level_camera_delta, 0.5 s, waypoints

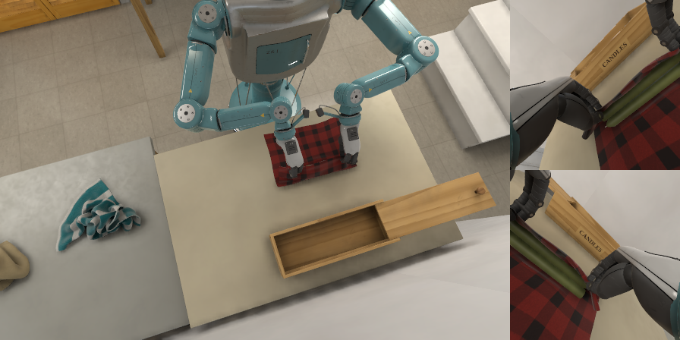R 127 917 260, 6 97 -21, 26 -22 -94, 0, tips 16 43 123, 21 56 125, 4 54 124. L 301 917 303, 5 98 -19, -26 19 95, 0, tips 16 -42 122, 21 -56 124, 5 -56 124. Base. Camera 1812, 0 96 27, 100 0 0

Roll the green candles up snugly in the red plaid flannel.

R500504502498500499500t501504499i500495498m500499499 L499502502498500500501t500499499i500503499m500500500 B500500500
